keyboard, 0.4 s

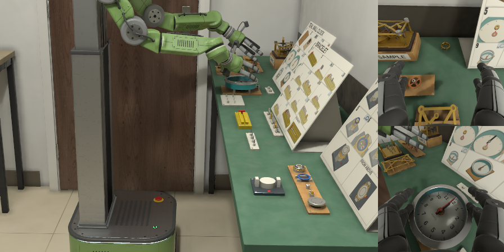R 231 512 2147, 51 53 68, 80 -1 -60, 109, tips 18 -63 147, 18 62 146, -18 63 146, -18 -68 145. L 326 490 2458, 82 57 -4, -4 0 -100, 126, tips 18 79 144, 18 -79 144, -18 -79 144, -18 79 144. Base. Camera 587, 1 33 94, 100 -2 0

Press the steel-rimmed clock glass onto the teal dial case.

R> d2 r7 x1 middle 0 0 1 ring 0 9 2
